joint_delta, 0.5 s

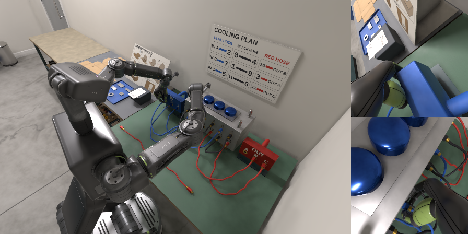R joints 94 -1 -95 49 -91 88 -49, 598 34 144, 0 53 -84, 18 -83 -53, 18, tips 15 30 125, 24 62 126, 6 63 126, -10 40 66, -22 39 60. L joints 100 37 -116 70 -86 88 -49, 557 312 91, 2 -34 -94, 21 -92 34, 9, tips 12 -35 124, 24 -60 126, 4 -58 125, -10 -43 56, -22 -42 51. Torso joints 449. Base. Camera 15 -544 922, 43 57 -70, 81 -59 2

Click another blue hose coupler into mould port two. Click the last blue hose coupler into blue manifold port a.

R500496500494500501500482t500504499i500494499m500491500r500500500l501500499 L499498500493499499495491t507472488i497516494m501515492r500500500l501501501 B500500500
